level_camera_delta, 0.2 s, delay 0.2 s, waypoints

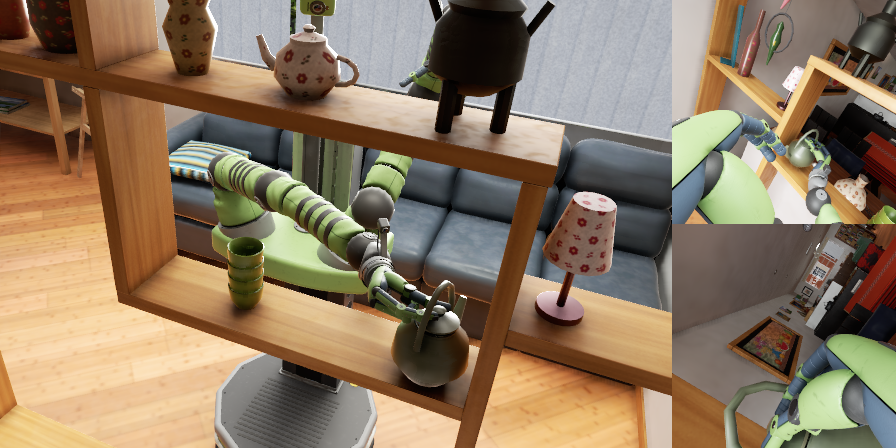R 201 593 738, 76 -9 -64, -65 -7 -76, 8, tips 16 24 147, 15 58 144, 7 35 72. L 223 387 1240, -63 58 -52, -62 4 79, 118, tips 15 27 141, 23 -110 144, 6 -110 144. Camera 721, 3 51 86, 100 -6 0

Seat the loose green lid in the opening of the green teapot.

R499504501507500505492t499512500i501488496m501500497 L500500500
